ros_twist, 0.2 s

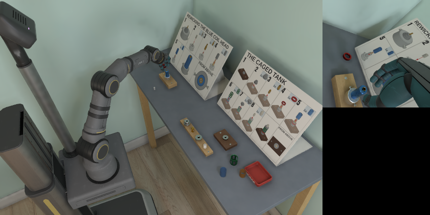R 501 396 930, 8 8 -99, 73 67 12, 24, tips 13 22 104, 19 59 105, 5 59 104. Base. Camera 192 -771 1852, 15 69 -71, 94 -32 -10

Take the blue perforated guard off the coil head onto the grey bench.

twist: {linear: {x: 0.008, y: 0.006, z: -0.011}, angular: {x: -0.07, y: 0.02, z: 0.00}}
gripper: {position: 0.030}
thumb: {thumb_x: 0.000, thumb_y: -0.025, thumb_z: 0.005}
index: {index_x: 0.005, index_y: 0.015, index_z: 0.000}
middle: {middle_x: 0.000, middle_y: 0.017, middle_z: 0.005}
cmd_vel: {linear: {x: 0.000, y: 0.000}, angular: {z: 0.00}}
